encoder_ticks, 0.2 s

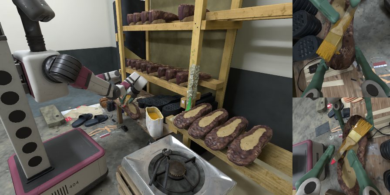R joints 50 -3 56 46 -99 -35, 521 -6 77, -17 63 -76, 82 -34 -47, 37. L joints 51 3 46 40 -84 -95, 574 75 37, 6 -55 -83, -96 21 -20, 66. Torso joints 303. Camera -128 -866 558, 65 65 -40, 70 -71 -2
2615,2018,2690,2567,918,1652,37,2625,2081,2573,2505,1091,972,66,303

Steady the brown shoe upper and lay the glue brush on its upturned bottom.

2614,2018,2692,2567,917,1654,38,2621,2080,2579,2502,1093,970,57,303
